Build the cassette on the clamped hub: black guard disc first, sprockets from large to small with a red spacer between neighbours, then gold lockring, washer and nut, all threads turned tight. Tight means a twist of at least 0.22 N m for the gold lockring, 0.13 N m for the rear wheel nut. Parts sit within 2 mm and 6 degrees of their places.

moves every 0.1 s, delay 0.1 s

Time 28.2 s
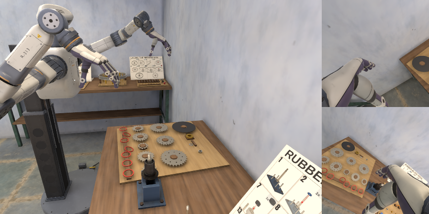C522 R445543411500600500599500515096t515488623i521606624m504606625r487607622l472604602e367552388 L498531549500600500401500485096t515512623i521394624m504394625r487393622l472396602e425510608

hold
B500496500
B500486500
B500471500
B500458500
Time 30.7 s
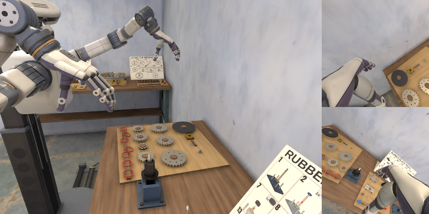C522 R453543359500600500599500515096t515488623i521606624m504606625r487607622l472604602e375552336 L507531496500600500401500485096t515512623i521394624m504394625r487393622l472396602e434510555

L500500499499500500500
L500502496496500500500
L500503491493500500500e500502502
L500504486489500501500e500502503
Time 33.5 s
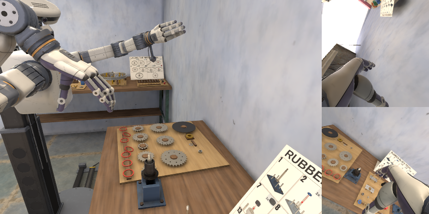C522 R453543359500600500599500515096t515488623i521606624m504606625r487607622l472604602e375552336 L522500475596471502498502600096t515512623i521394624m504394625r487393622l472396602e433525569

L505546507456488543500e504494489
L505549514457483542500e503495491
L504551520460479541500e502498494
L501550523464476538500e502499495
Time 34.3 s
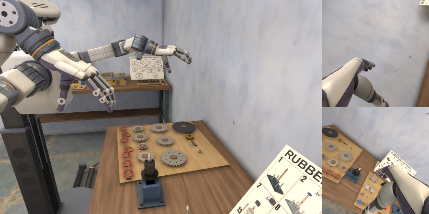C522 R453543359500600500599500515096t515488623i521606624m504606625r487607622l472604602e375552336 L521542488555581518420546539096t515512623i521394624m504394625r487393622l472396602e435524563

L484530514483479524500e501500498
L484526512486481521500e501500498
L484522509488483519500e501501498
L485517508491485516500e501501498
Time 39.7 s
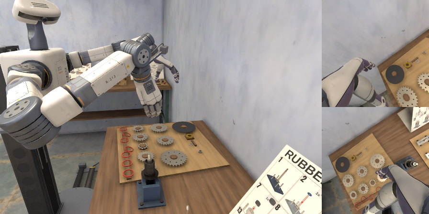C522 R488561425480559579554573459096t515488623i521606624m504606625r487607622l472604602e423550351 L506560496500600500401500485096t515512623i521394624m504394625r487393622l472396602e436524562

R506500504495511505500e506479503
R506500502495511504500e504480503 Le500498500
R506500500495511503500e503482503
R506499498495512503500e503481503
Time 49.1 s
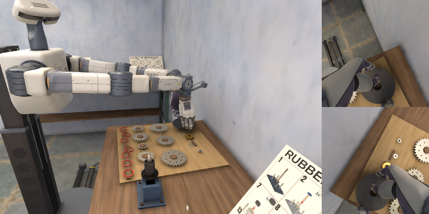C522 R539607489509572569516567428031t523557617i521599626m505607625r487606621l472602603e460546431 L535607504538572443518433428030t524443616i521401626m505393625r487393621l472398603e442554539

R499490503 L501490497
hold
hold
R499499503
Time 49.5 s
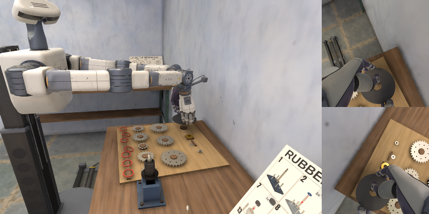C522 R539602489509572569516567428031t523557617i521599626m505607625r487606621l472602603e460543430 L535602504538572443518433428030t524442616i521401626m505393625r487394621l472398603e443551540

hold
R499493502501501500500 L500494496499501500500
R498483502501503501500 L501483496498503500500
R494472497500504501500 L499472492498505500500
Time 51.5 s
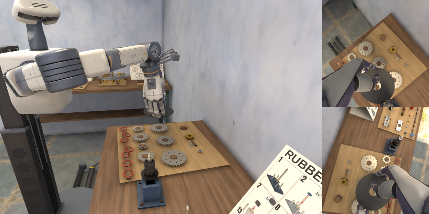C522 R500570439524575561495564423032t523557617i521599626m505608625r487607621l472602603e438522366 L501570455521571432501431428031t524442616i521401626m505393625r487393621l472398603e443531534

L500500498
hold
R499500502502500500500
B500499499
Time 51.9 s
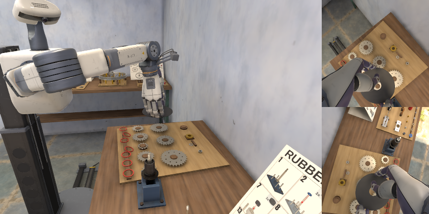C522 R500570439523576561495564423032t523557617i521599626m505608625r487606621l472602603e438522366 L501570454520571432501431428031t524442616i521401626m505393625r487393621l472398603e443530533

B500491491
B501477476
B501462461
B501450450
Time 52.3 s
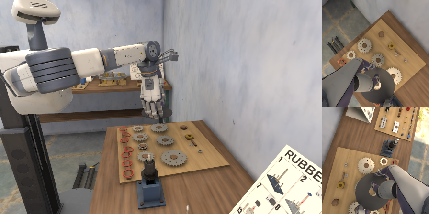C522 R499569432525576560492563423032t523557617i521600626m505608625r487606621l472602603e435522359 L501570447517571431498430428031t524442616i521401626m505393625r487393621l472398603e445530526

B504445446
B506448448
R501499504 B506458457
Rm500494501 B506471470
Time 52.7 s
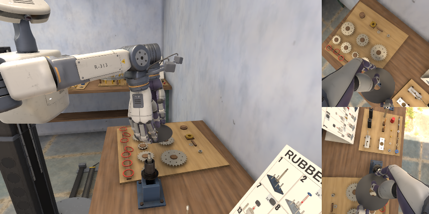C522 R495570384534575557481565426032t523557617i521600626m505608625r487607621l472602603e420523325 L498570399507572431487432428031t524442616i521401626m505393625r487393621l472398603e456530489

Rr499496501 B503488486
hold
hold
Rr500496501
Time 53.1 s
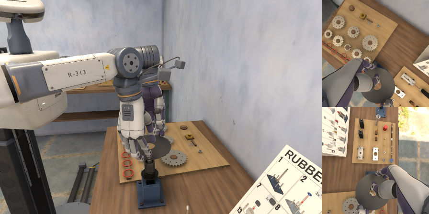C522 R492570369537575555476565427032t523557617i521600626m506608625r487606621l472602603e414523314 L497570383503572430483431429031t524442616i521401626m505393625r487393621l472398603e460530475

hold
hold
hold
hold
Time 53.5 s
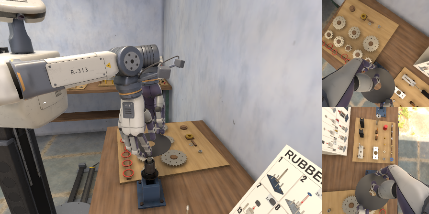C522 R492570370537575554477564427032t523557617i521600626m506608625r487606621l472602603e415523314 L497570385503571430483431429031t524442616i521400626m505393625r487393621l472398603e459530476

hold
Rm499495501
hold
R500502502 L499503497
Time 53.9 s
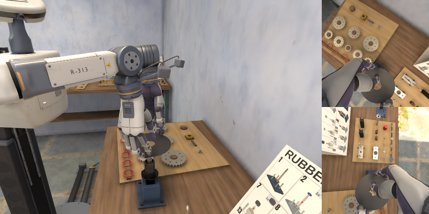C522 R492570371537575554477564427032t523557617i521600626m506608625r487606621l472602603e415523314 L497570385503571430483431430031t524442616i521400626m505393625r487393621l472398603e460530476

R500511502r501496501 L499512497
R500521502 L498522498
R501527502 L498527497
R501526502 L499526497r500504501
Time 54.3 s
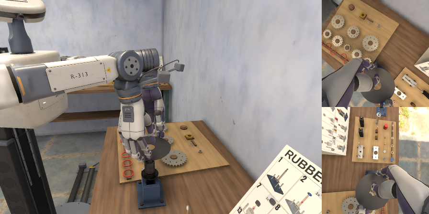C522 R492574370537575554477564427033t523557617i521600626m506609625r487607621l472602603e415524314 L497574385503571430484431430031t524442616i521400626m505393625r487393621l472398603e460532476

R500521502 L499521497
R500515502 L498515497
R500508502r501495501 L498508497m499504501
R500503502
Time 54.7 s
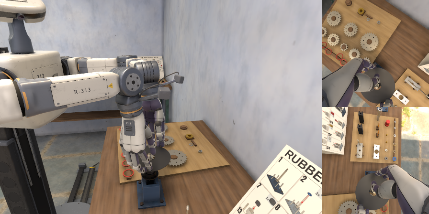C522 R492582370537575554477564427033t523557617i521600626m506609625r487607621l472602603e415528313 L497583385503571430484431430031t524442616i521400626m505393625r487393621l472398603e460537476

hold
Lm499505501
Rm499495501
R501501502 L499503498498500501500
R501505502500500500500 L499506497m500505501
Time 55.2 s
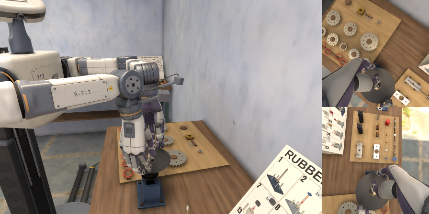C522 R492583370537575554477564427033t523557617i521601626m506609625r487607621l472602603e415528313 L497584385503571430483431430031t524442616i521400626m505393625r487393621l472398603e460537476

R501506502 L499508497
R501505503 L499506497
R501503503r501495501 L499503498498500500500r499504501
R500501503 L498501498
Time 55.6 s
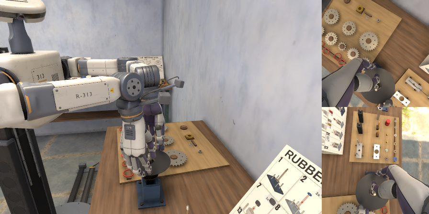C522 R492585370537576553476563426033t523557617i521601626m506609625r487607621l472602603e416529313 L497586384502571429484430430031t524442616i521400626m505393625r487393621l472398603e461539476

hold
R500500502m499496501 Lr500504501
hold
hold
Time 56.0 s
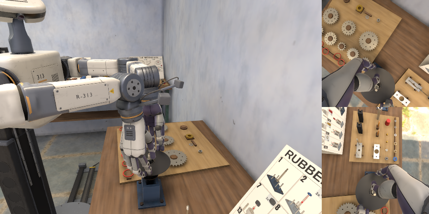C522 R492585370537576553476563426033t523557617i521601626m506609625r487607621l472602603e416529313 L497586385502570429484430431031t524442616i521400626m505393625r487393621l472398603e461539477

Lr500503501
hold
Rr501494501
hold
hold
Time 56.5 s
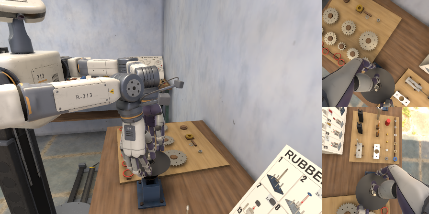C522 R492585370537576553476563426033t523557617i521601626m506609625r487607621l472602603e416529313 L497586385502570429484430431031t524442616i521399626m505393625r487393621l472398603e461539477

Lr500504501
R500501503 L499501497
R500503503 L499503497
R501506502 L498506497
R501511502 L498511497
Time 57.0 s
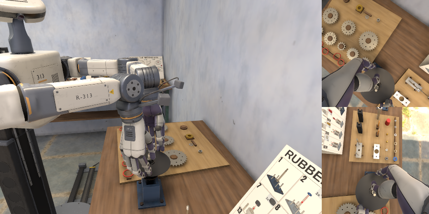C522 R492586370537576553476563426033t523557617i521601626m506609625r487606620l472602603e416529313 L497587385503570429484430431031t524442616i521399626m505393625r487393621l472398603e461540477

R501514502e501504500 L498515498
R500516503e501504500 L499516498
R500515503e501504500 L499515498499499501500
R500511503e501504500 L499511497
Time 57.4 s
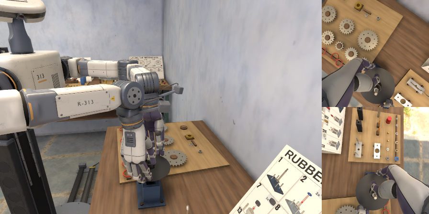C522 R492591370537576553476563426033t523557617i521601626m506609625r487606620l472602603e416531313 L497592385502570429483430431032t524442616i521399626m505393625r487393621l472398603e461542477

R500507502e500501500 L498507498m499504500
R500504500e499501499 L499504500e501500503
R499502497 L499503503
R499500494 L501502506m499503501r500503501
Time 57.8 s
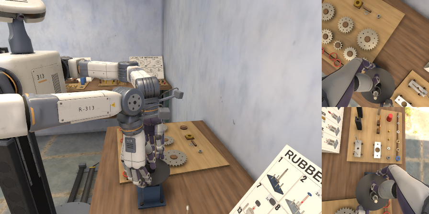C522 R492595370537576554476563426033t523557617i521601626m506608625r487606621l472602603e416531313 L497595385503570429484430430031t524442616i521399626m505394624r487394621l472398603e461544477

R498498492m499499500 L501500507
R498491493m499498500r500502500 L502492507
R498482494 L501482506
R499469496 L501469505
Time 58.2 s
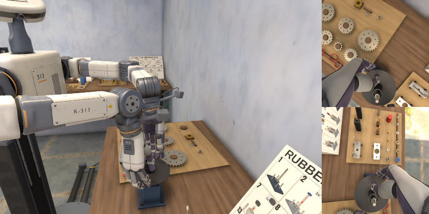C522 R491593367537575554477564427031t523557617i521601626m505605626r488601622l472602603e414532312 L497595387503570428485429431030t524442616i521399626m504397625r487397622l472398603e461543480

R499459497 L501459504r500499500
R500455498 L501455502
R499460499e498484502 L501460501e498477498
R500475499 L500475500
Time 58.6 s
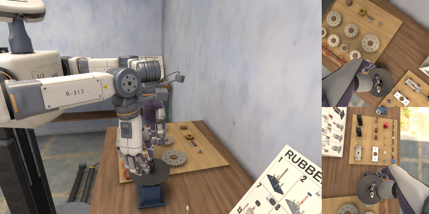C522 R491579366537575554477564427031t523557617i521601626m504604626r488604621l472602603e412527311 L498580389503570428485429431030t524442616i521399626m504397625r487396622l472398603e461537481

L500491500
hold
hold
hold
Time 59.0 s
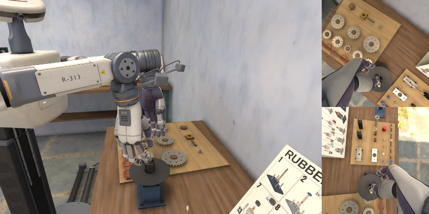C522 R491573366537575554476564427031t523557617i521601626m504604626r488604621l472602603e412524312 L498574389503570428485429431030t524442616i521399626m504397625r487396622l472398603e461532480

hold
R504500509500497501500 L503500507
R509500518501494502500 L506500515501499502500
R516500531501492502500 L511502526501498502500
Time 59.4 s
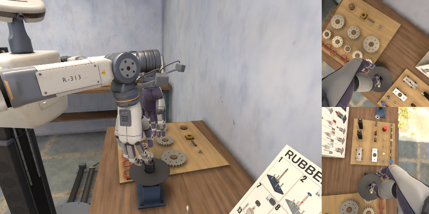C522 R491573366536575555477564427031t523557617i521601626m504604626r488604621l472602603e412524312 L498574389503570428485429431030t524442616i521399626m504397625r487396622l472398603e461533481

R521501539501492502500 L514506534501498502500
R524502547501493502500e534495533 L516512539501498502500
R525505550502493502500e536497538 L516518540501498503500
R525510551502492502500e535502540 L515524538501498503500
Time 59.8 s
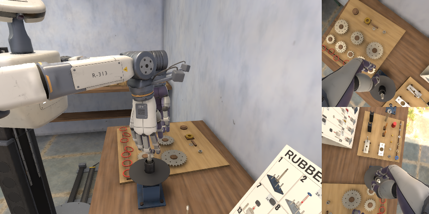C522 R499573381528575559483565426031t523557617i521601626m504604626r488604621l472602603e424523322 L503576401503571429488430429030t524442616i521399626m504397625r487396622l472398603e462535490

R524518549502492502500e533509540 L515529537501498502500
R522530544501492502500e529515538 L514532535502498502500
R519539537501493502500e524519534 L513534533502498502500
R515547529502493502500e519523528 L512535531501498502500
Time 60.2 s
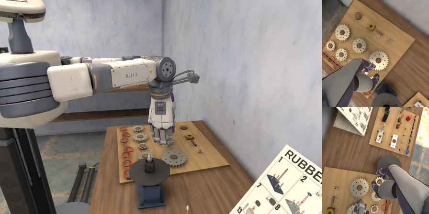C522 R508580400519575564489566426031t523557617i521601626m504604626r488604621l472602603e438526337 L510587416502572431493431428030t524442616i521399626m504397625r487396622l472398603e462540500

R512550523502493502500 L512536529501498502500
R510548519501492501500 L510535524501498502500e497513512
R509542516501493501500 L508531519501498502500
R506532512501496501500 L505525513
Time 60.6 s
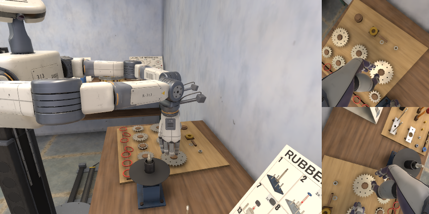C522 R514599411509574567495567426031t523557617i521601626m504604626r488604621l472602603e445536348 L515601428502573432497432427030t524442616i521399626m504397625r487396622l472398603e461547506

R504523508 L503519508501499500500
R502512505 L501510504
L500503501
hold
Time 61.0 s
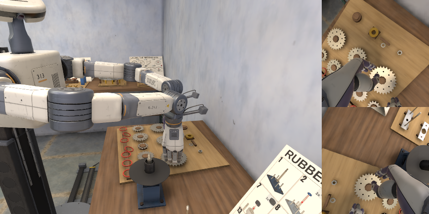C522 R516609415506573568497568427031t523557617i521601626m504604626r488604621l472602603e447542353 L516609431502574432498432426030t524442616i521399626m504397625r487396622l472398603e461550508

hold
hold
R500507500500499500500 L500507499
R501514501 L500513498
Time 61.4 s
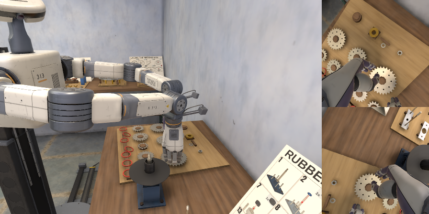C522 R516609415506573568497568427031t523557617i521601626m504604626r488604621l472602603e447542353 L516609431502574433498433426030t524442616i521399626m504397625r487396622l472398603e461550508

R500516501 L500516498
R501513501 L501513499
R500509500 L500510500
R500506501 L500506499
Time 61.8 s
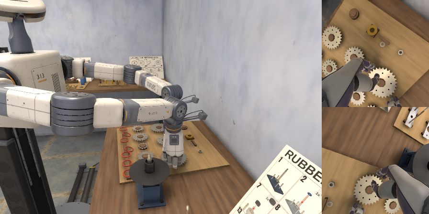C522 R516615415506573568497568427031t523557617i521601626m504604626r488604621l472602603e447545354 L516615431502574432498433426030t524442616i521399626m504397625r487396622l472398603e461553507

R500503504 L500503495
R500501509 L500501492
R500500509 L499500491
R500499508 L499500493
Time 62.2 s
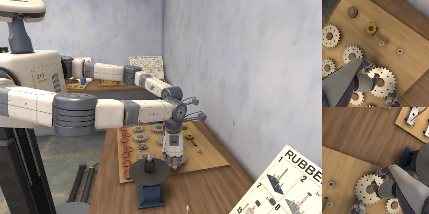C522 R516616417506574567497568426032t523557617i521602625m504605625r488604621l472602603e448546355 L516616429502574433498433426031t524442616i521398625m504396625r487396622l472398603e461554505

R500499506m500496500 L500500494
R500498505 L500499495i500501501m500504501
R500496503 L500496496m500505501
R500493503m500496501 L499493497
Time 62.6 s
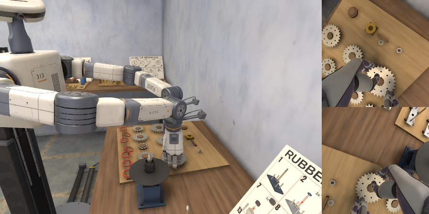C522 R516615418506574567497567426032t523557617i521602626m504607624r488604621l472602603e448546357 L516615428502575433498433425032t524442616i521397625m504393625r487396622l472398603e461554503

R500486502 L499486498i500499500m500503501
R500478502e500486497 L500478498
R499471502 L500471498e502484501
R499470502500500500500 L500469499e502482501
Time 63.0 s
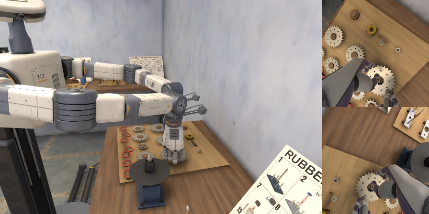C522 R516609418506574567497567426033t523557617i521602626m504608624r488604621l472602603e448543356 L516609428502574433498433426033t524442616i521397625m504392625r487396622l472398603e461552504

R499478502 L499477499
hold
R500498501
hold
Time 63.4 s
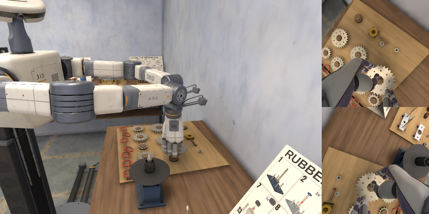C522 R516602418506574567497567426033t523557617i521602626m504608624r488604621l472602603e448538356 L516602428502574433498433426033t524442616i521397625m504392625r487396622l472398603e462547505

hold
L500499499
hold
hold
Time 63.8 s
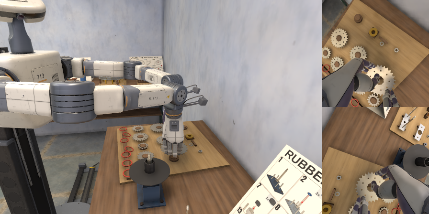C522 R516602418506574567497567426033t523557617i521602626m504608624r488604621l472602603e448538356 L516602428502574433498433426033t524442616i521397625m504392625r487396622l472398603e462547504

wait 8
R497490496 L497489493500501500500
R494479490501501500500 L494479487
R491467482 L491467480
R488462478501501500500 L489461475499501500500
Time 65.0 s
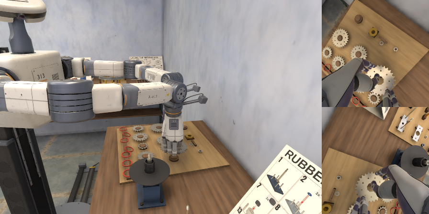C522 R515599416506574567497567426033t523557617i521602626m504608624r488604621l472602603e447536353 L515599426501574433497433426033t524442616i521397625m504392625r487396622l472398603e462545503

R487457475501501500500 L488456472499502500500
R486456474501501500500 L487455471500502501500e500474478
R485457470501501500500e481479471 L485457468500502501500
R482461465501501500500e478479469 L483461463
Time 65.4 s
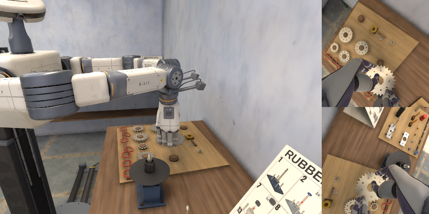C522 R510583407507574567496567426033t523557617i521602626m504608624r488604621l472602603e442529343 L511583416500575433496433426033t524442616i521397625m504392625r487396622l472398603e462537497

R479470460501501500500 L480470457500501500500
R477480456501501500500 L478479453500502500500
R477491453501501501500 L477490450e494489461
R477500452501502501500 L477499450e492489462
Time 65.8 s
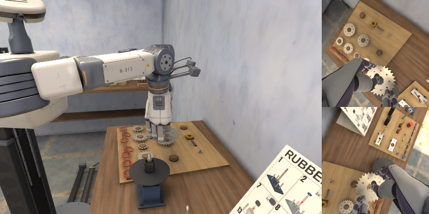C522 R502571392509574567495568427033t523557617i521602626m504608624r488604621l472602603e432523330 L503571401499575434495434425033t524442616i521397625m504392625r487396622l472398603e461530484

R479510459 L480510456499501500500e493496465
R483519467501501500500 L484518465499502500500
R489525481501501500500 L490524479
R495525492 L496525490500501500500
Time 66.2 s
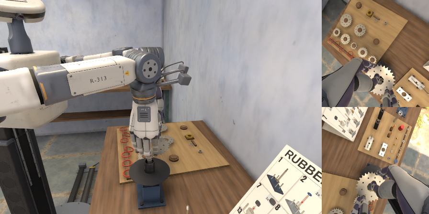C522 R493574375510573567493568427033t523557617i521602626m504609624r488604621l472602603e420526318 L494574384497575434493434425034t524442616i521397625m504391625r487396622l472398603e458529470

R499522499 L499521497
R500517501 L500516499
R499510501 L500509500
hold
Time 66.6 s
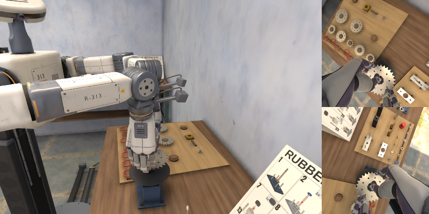C522 R492583372510573568492568427033t523557617i521602626m504609624r488604621l472602603e418530315 L493582382497575434493434425034t524442616i521397625m504391625r487396622l472398603e458533468

hold
hold
R500502502501501500500 L500501500
R500503502 L500503500
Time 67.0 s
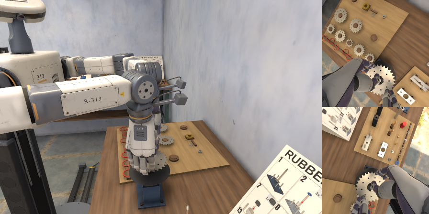C522 R492584372511573568492568427033t523557617i521602626m504609624r488604621l472602603e418531315 L493584382497575434492434425034t524442616i521397625m504391625r487396622l472398603e458534468

R500504501 L500504500
R501503501 L500503500
R500502502
R499501502 L499501501
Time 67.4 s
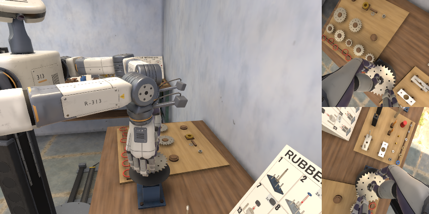C522 R492585372511573568492569428033t523557617i521602626m504608624r488604621l472602603e418531315 L493585382497575434493434425034t524442616i521397625m504391625r487396622l472398603e458535468

L499500500
R500501500 L500500499
R500501501
L500500500
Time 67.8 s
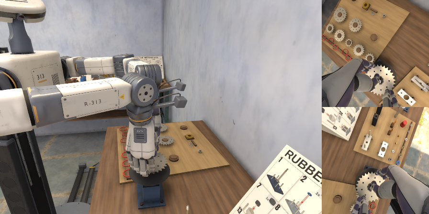C522 R492585372511573568492568428033t523557617i521602626m504608624r488604621l472602603e418532315 L493585382497575434493434425033t524442616i521397625m504391625r487396622l472398603e458535468

hold
hold
hold
R500502501 L500502500
R500505501 L500505499
